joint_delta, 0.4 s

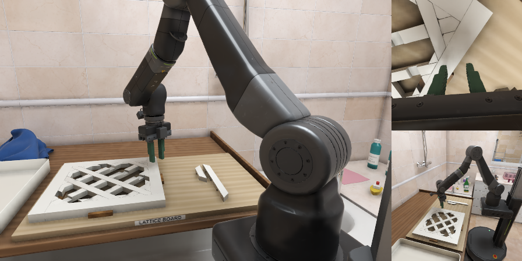R joints -26 50 80 0 53 -4, 571 174 878, -3 -2 -100, 51 -86 0, 32. Torso joints 473. Base. Camera -267 312 1201, 92 -31 -26, -32 -95 1

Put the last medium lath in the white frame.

R546431651515463623500 B500500500
